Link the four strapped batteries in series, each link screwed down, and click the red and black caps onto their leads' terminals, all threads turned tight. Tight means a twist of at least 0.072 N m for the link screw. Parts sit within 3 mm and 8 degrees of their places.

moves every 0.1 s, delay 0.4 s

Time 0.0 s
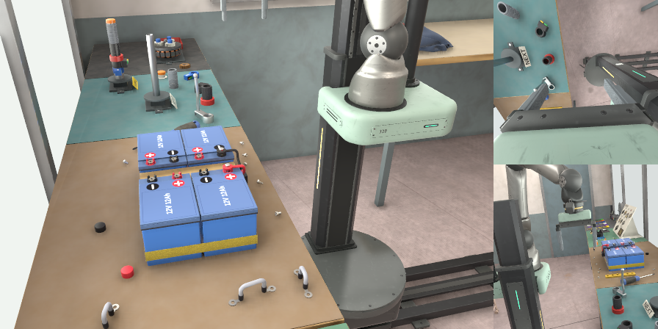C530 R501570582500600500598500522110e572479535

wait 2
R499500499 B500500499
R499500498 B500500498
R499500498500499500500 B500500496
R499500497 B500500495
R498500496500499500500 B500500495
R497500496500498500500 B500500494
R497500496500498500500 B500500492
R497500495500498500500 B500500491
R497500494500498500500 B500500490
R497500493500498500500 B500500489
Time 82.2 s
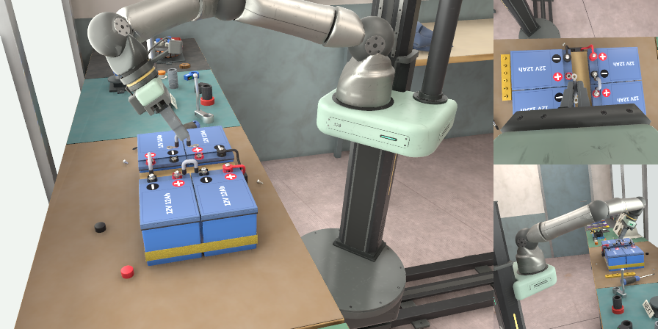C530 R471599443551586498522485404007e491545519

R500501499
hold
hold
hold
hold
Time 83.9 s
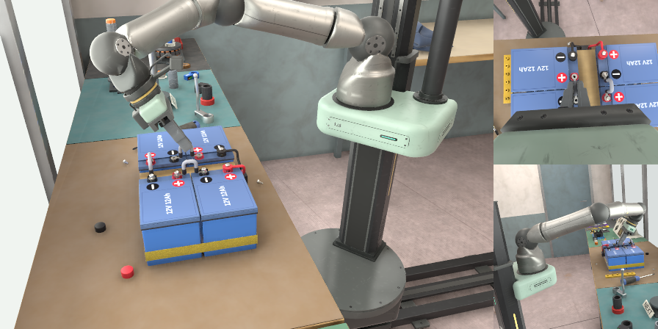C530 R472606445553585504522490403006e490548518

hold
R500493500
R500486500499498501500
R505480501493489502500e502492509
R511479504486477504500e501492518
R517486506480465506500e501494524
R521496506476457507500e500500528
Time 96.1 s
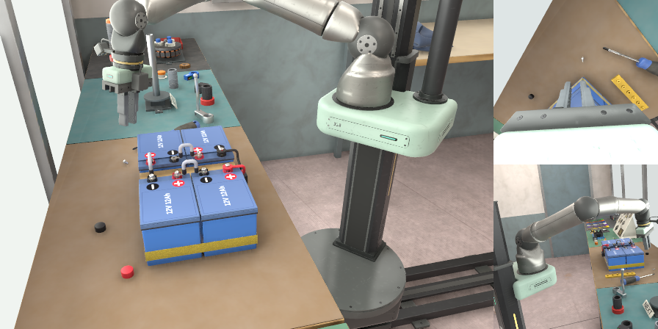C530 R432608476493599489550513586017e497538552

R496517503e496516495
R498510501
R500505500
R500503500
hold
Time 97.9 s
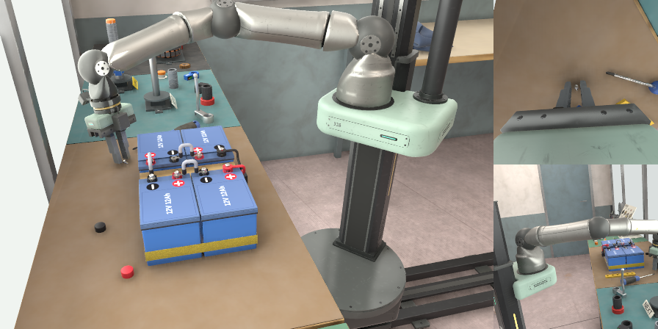C530 R425633481513599492553500585017e488561539

hold
R500501501500500500496
hold
R500501501501500500497
hold
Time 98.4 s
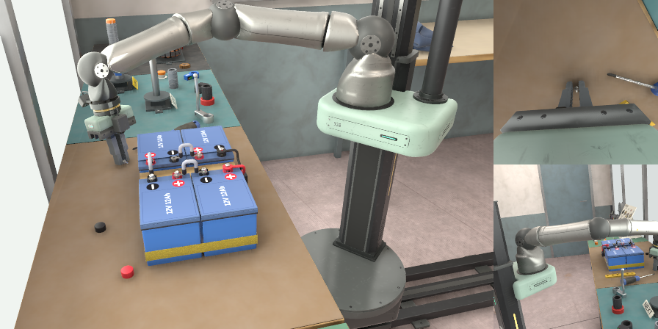C530 R425635481514599491553500585011e488561539

hold
R501495500
R501487499500499501500
R503474497499498503500
R506463494498496506500e505477513
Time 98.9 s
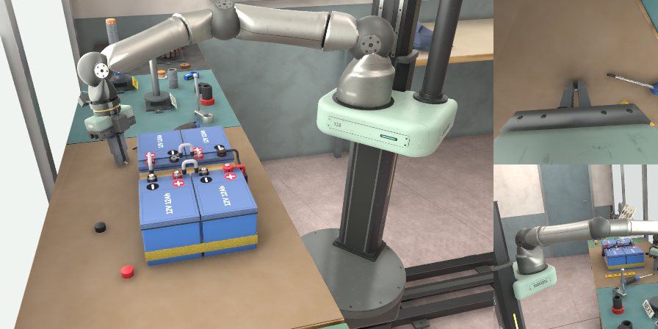C530 R425635481514599492553499585008e488561539

R509453491498494509500e509469516
R512450487498492512500e512463516
R519457479499487520500e517460521
R527470471499481528500e520458522
R533479465501478533500e522457514
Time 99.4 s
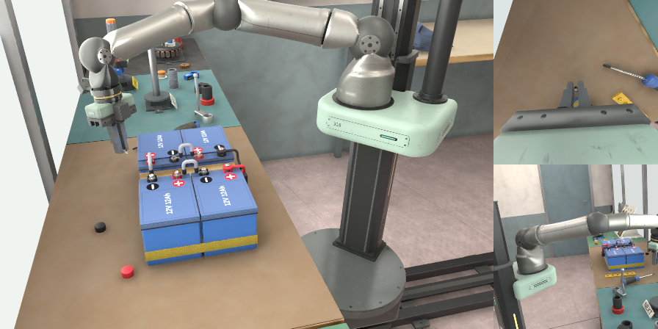C530 R426624479509599491550503586008e490554542

R537485463503477536500e521457501
R539488462507478537500e518460485
R539488463509481537500e512468471
R538489463508486536500e503481461
R535491466506491533500e496493454
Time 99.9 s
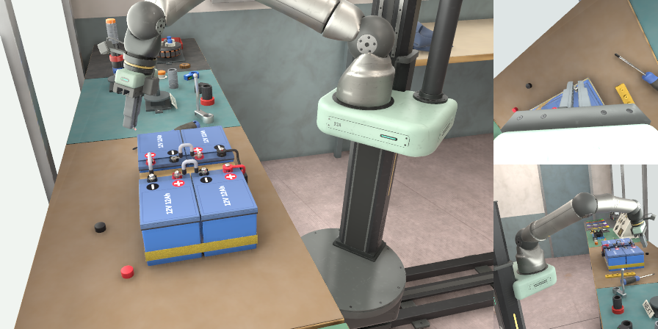C530 R438604467468594488518519596008e499532551

R525499475502495523500e492505460
R514507485499499513500e490512473
R505510495499500506500
R501510498
R500506500
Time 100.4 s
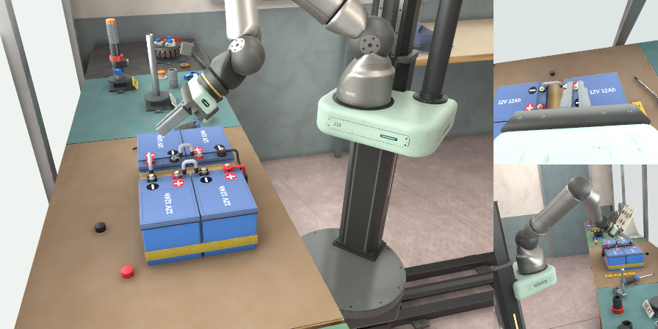C530 R459598447420557482479502598008e504518535

R500503500
R500501500
hold
hold
hold
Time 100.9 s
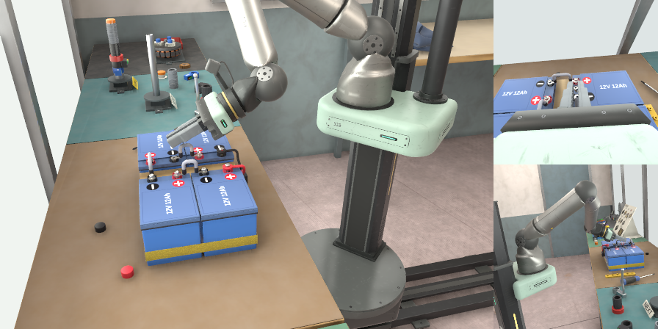C530 R462601443414546480477500597008e500522527

hold
R501505500
R501509501499501501500
R501510500
R500509500500500501500
R500506501
R500503500
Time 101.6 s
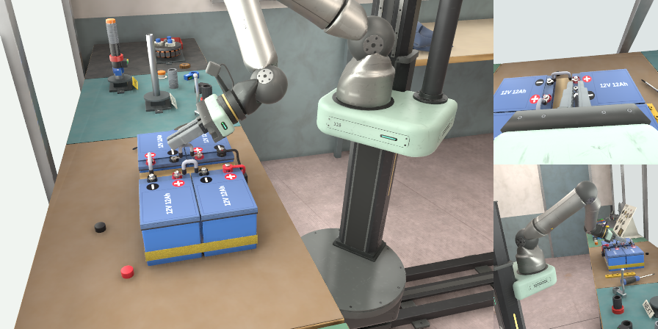C530 R463603443414546480478500597008e500523526

R500502500
hold
hold
hold
hold
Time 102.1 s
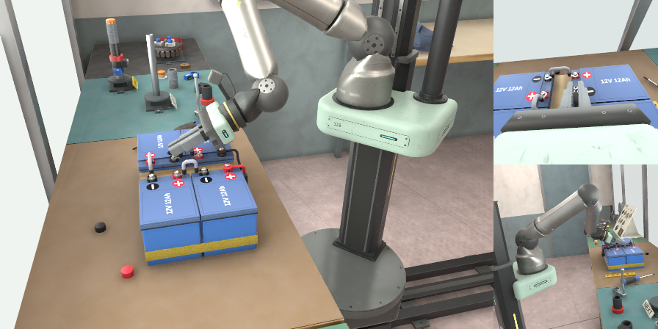C530 R463607443413545480478500598008e498526525

Re499502502
hold
R500502500
R500503500
R500504500
R501504500
R501505500
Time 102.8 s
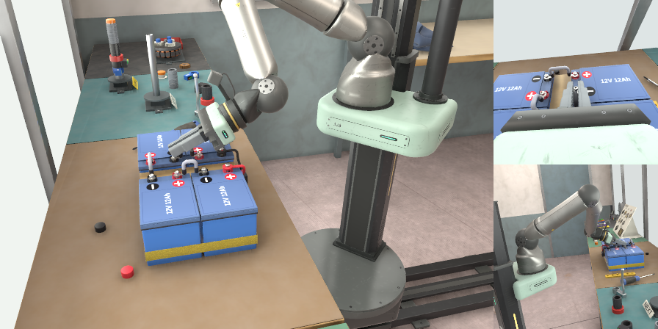C530 R463607443413545480478500598008e498526525

R501505500501500499500
hold
R500503500500499500504
R500502500500500500500
hold
